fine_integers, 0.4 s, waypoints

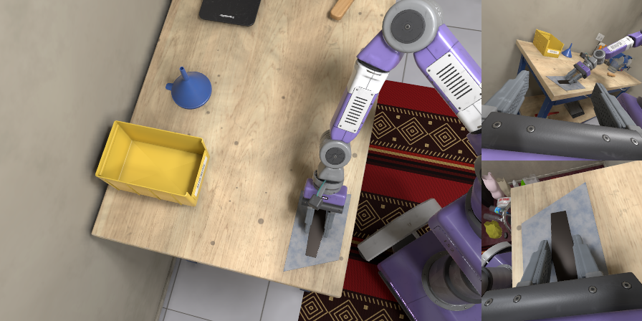R 360 -310 921, 48 47 -74, 70 -71 0, 35. L 410 108 1118, 16 -99 -7, -96 -17 21, 94. Camera 520 -158 2077, -7 -33 -94, -86 51 -11
36020,-30998,92134,-24995,-10314,-9656,3483,41038,10796,111795,14644,-9976,11334,9400

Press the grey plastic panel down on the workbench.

36045,-30982,92031,-25008,-10305,-9646,4995,41037,10812,111789,14641,-9975,11335,9400
